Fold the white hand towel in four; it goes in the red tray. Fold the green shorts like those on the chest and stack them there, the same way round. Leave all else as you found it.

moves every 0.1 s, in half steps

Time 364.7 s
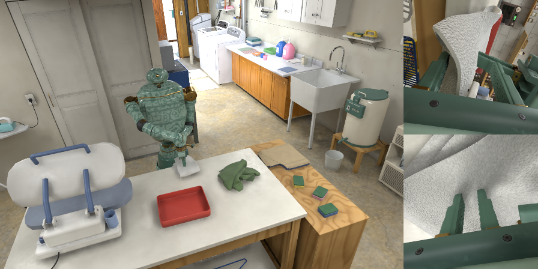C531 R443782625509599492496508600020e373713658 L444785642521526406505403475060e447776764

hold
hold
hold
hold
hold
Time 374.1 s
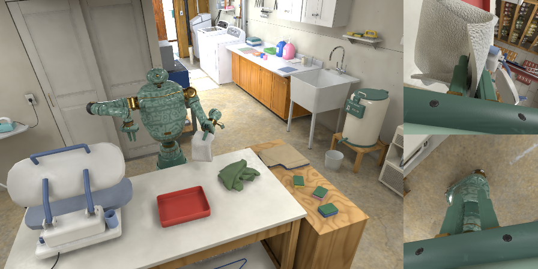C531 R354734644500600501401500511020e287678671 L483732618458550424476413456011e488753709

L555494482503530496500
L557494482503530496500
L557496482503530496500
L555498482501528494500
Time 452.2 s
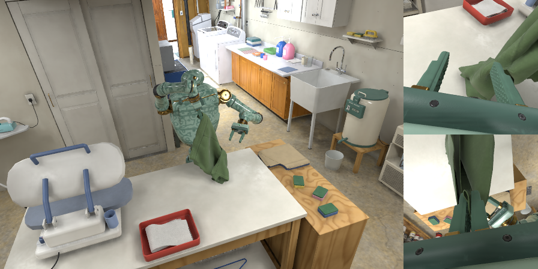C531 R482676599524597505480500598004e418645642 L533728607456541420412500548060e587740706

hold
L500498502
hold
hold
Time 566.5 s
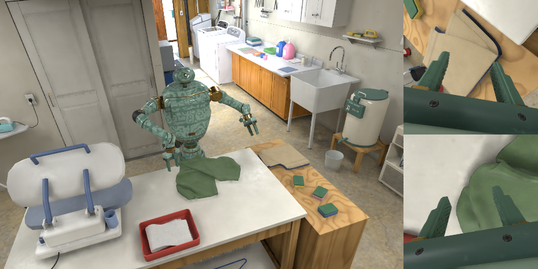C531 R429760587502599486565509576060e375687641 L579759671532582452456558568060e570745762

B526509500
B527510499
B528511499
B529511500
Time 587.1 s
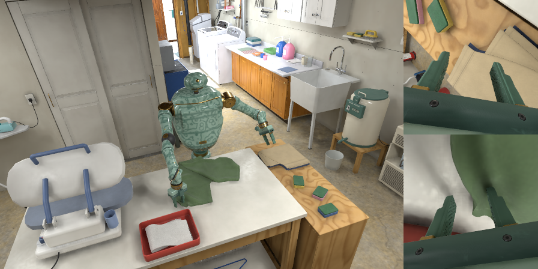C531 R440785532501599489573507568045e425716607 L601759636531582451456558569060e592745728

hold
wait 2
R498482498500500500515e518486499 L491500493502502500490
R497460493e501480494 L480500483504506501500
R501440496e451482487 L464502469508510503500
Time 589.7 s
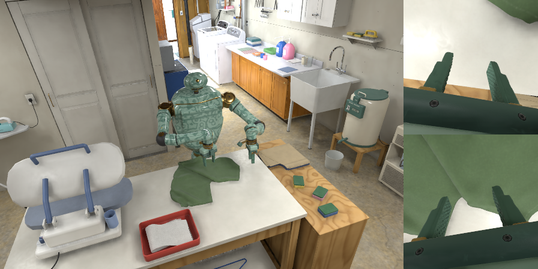C531 R490762598500600493580504560060e417713606 L558764596500599488490512599050e582737665

R561504569492500499500e560490505 L462504466517514510500e473472450
R561506567492502499500e564492507 L462506468517512508500e467476451
R559506565494502499500e565488511 L460508470515512508500
R559508565494500499500e568488516 L454510471513510508500
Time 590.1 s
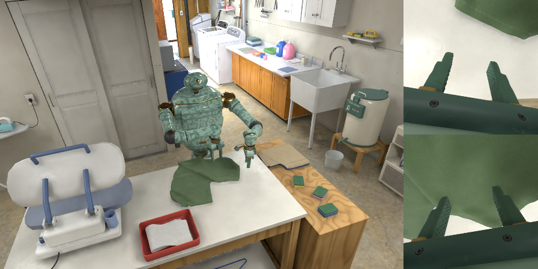C531 R501763611500599488580507559060e431711608 L551766590494600500498500600050e575732654

R562510563 L449512475509508505500
R562516563498500498500e571500524 L443520478506504503500
R560524559498500498500e567500528 L440530481502502502500
R551540550 L439546485
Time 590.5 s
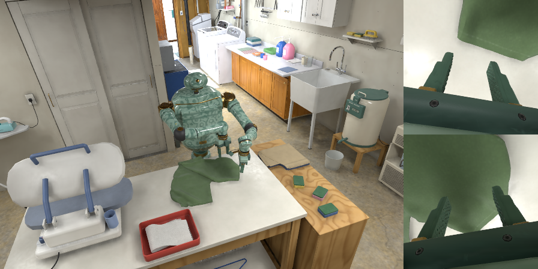C531 R516767626500599485581509559060e447710613 L538770584490599508503493600050e564732647

R542552542 L445558488
R530550531 L457554490
R521538519 L469542492
R511520510 L484520496
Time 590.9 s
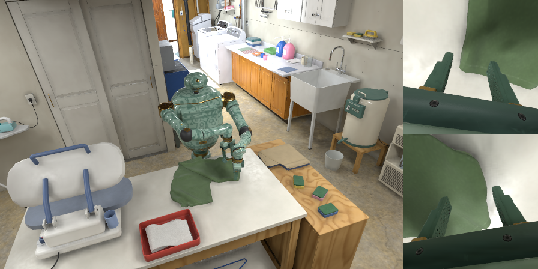C531 R523777632500599485581509559060e454716618 L528781582490599508504493600050e555737646

L494506501
hold
hold
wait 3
L500498502
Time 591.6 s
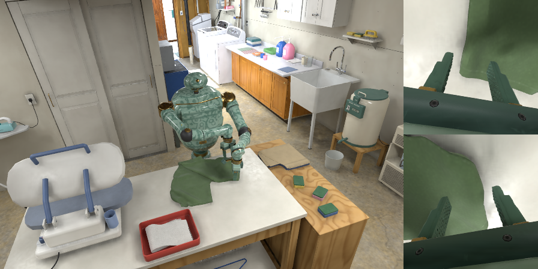C531 R524778633501599485581508559060e455716619 L528782582490599507503493600050e554737646

hold
hold
R500504500 L500502502
R500508502 L502508502
R500514502 L501514504
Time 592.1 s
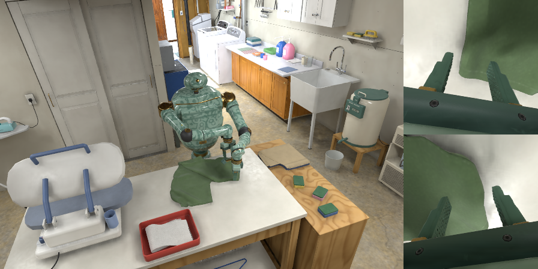C531 R524779633501599485581508559060e455717619 L528783582490599507503493600050e554738646

R500518502 L499516504
R500522502500500502500 L499516504
R500520502 L499518506
R500516502 L499514506
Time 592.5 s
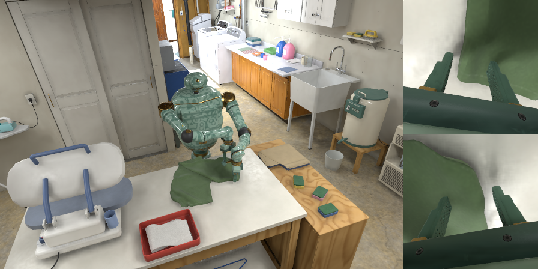C531 R524783633500599485581509559060e455719620 L528786583490599507503493600050e554740648

R500512502 L499510504
hold
hold
hold
R498500500 L500500500
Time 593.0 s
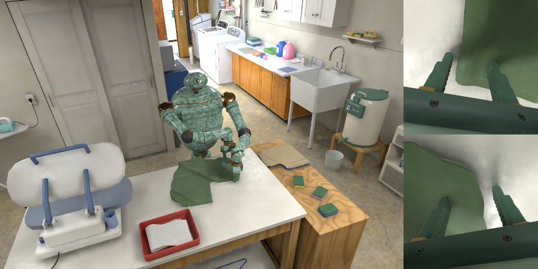C531 R524785633500599485580509559060e455720620 L528788583490599507504493600050e554740648

R498502500 L500502500
R500504500 L498504500
R500504500 L498506502
R500504502 L500506502
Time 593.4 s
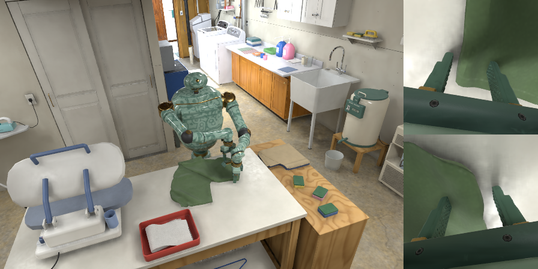C531 R524786633500599485580509559060e455721620 L528789583490599507503493600050e554741648

R500504500 L500504502
R500504500 L500506502
R500504500
R500504500
hold
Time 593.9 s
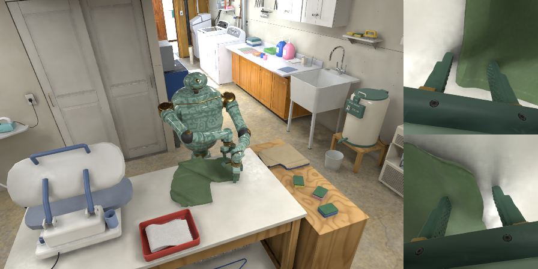C531 R524787633500599485581509559060e455721621 L528789583490599506503494600050e554741648

hold
R500504500500500500480 L500504502502500500490
hold
hold
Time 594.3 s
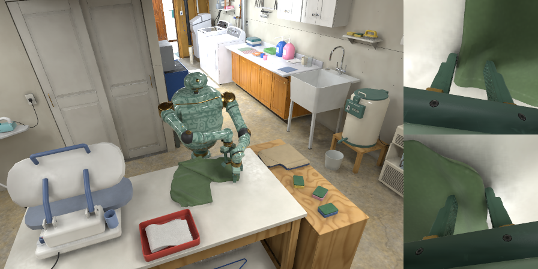C531 R524787633500599486581508559040e455722621 L528789583490599507503494600040e554741648

hold
R498504500
hold
L500506502
hold
L500504502
hold
hold
L500506502
hold
L500504502
hold
hold
L500506502
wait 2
R498506500 L500504502
hold
R498504500
L500506502
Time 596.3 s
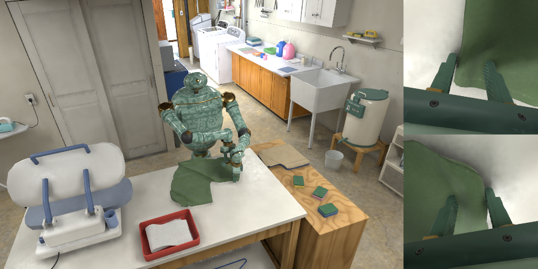C531 R524787633501599485581508559040e455722620 L528789583490599506503494600040e554741648

hold
hold
L500504502
hold
hold
L500506502
hold
hold
L500504502
hold
hold
L500506502
hold
hold
hold
L500504502
hold
hold
L500506502
hold
hold
hold
R498506500 L500504502
hold
R498504500
L500506502
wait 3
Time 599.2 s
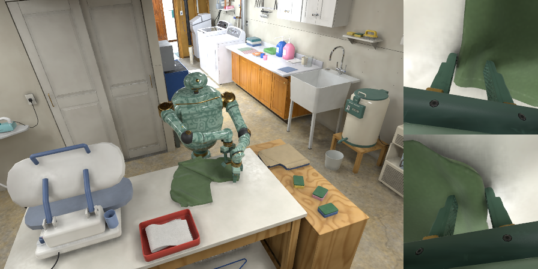C531 R524787633501599486581508559040e455722620 L528789583490599506503494600040e554741648

R498504500500500502490 L500506502502500500490
R498504500500500502490 L500504502502500500490
R500504498500500502497 L500504502502500500497
hold
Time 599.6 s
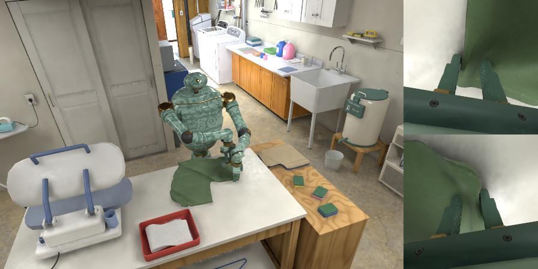C531 R523787633500599486581509559027e455722621 L528790583490599507503493600027e554741648

hold
hold
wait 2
R500504500498500500490 L498506502500500500490
hold
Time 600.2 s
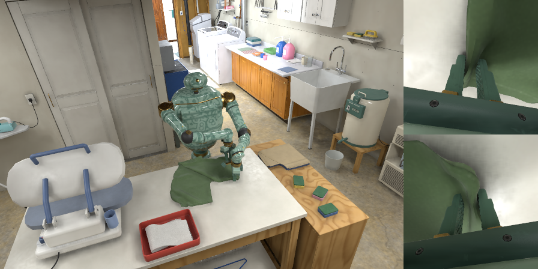C531 R524787633500599485580509559022e455721621 L527789583490599507503493600017e554741648

L500506500500500500497
R500504500500500500497 L500504500
hold
hold
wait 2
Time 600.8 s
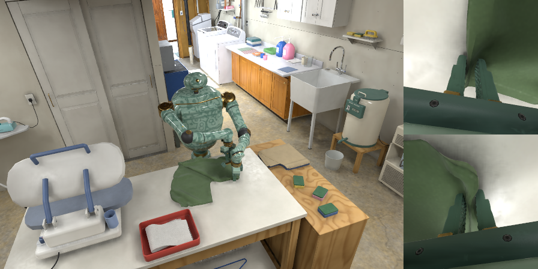C531 R523787633499599485580509559015e455721621 L527789583490599507503493600015e554741648

R500504500500500498492 L500506500500500500493
R500504500500500498492 L500506500500500500493
R500506500
L500504500
hold
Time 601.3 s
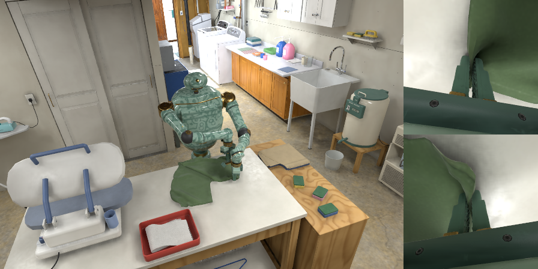C531 R523787632500599485581509558006e455721621 L527789583490599507503493600006e554741648

R500504500
hold
hold
hold
L500506500
hold
L500504500
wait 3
L500506500
hold
L500504500
hold
R500506502
hold
R500504500 L500506500
hold
L500504500
hold
hold
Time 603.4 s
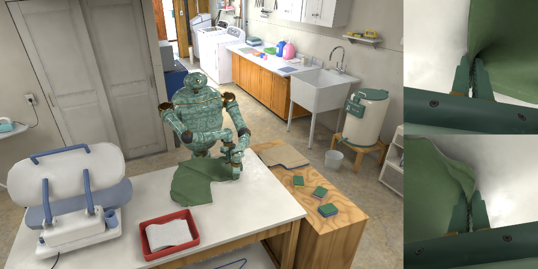C531 R523787632500599485581509558006e455721621 L527789583490599507503493600006e554741648

hold
hold
L500506500
hold
hold
L500504500
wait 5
L500506500
hold
hold
L500504500
R500506502
hold
hold
R500504500
hold
L500506500
hold
L500504500
hold
hold
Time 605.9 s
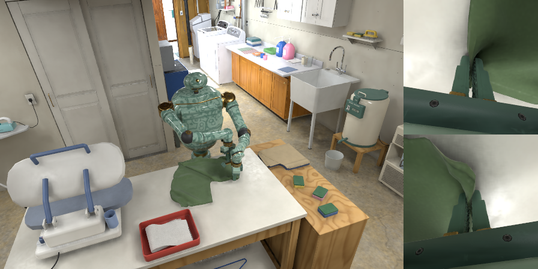C531 R523787632500599485581509558006e455721621 L527789583490599507503493600006e554740648

hold
R500494500501498496500 L500502500496504501500
R498482498497496490500 L500496502491508505500
R497462495494496483495e469480475 L500490502485512506495
R493448493493496479500e464464469 L498482500481514507500
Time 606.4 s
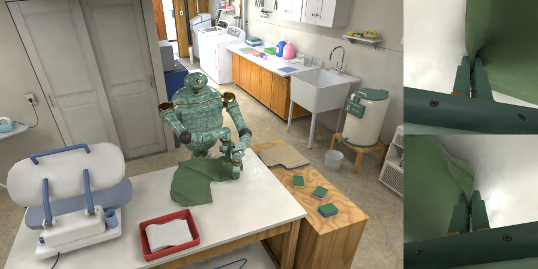C531 R523783632507598482580505560004e451720618 L527789584488599502508499600003e556743651

R487442490492494485500e466456471 L496476497481516507500
R482442485491494491500 L495474495483516508500
R479442479491494495500 L493474493485516506500
R475444474490494497500 L491474493487516504500
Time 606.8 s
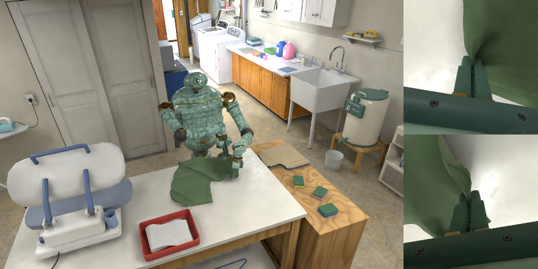C531 R520771628517596477578502563004e445711612 L527783582482598491519512597003e560744654

R472446470490494499500 L489474490490516503500
R470450467492496499500 L487474490490516503500
R469454465494496501500 L486476488490516503500
R467458463494496501500 L486476486488516502500
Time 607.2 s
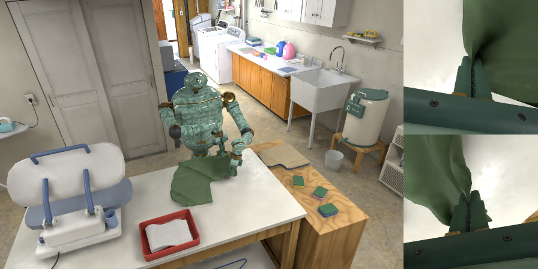C531 R513760622519594472575505566004e437702608 L524778580479597486530520593003e560743653

R465460461494496501500 L484478486488514502500
R463462460496496501500 L482478485488514500500
R462466458496496501500 L482480483488514500500
R460470456496496501500 L480480481488512500500
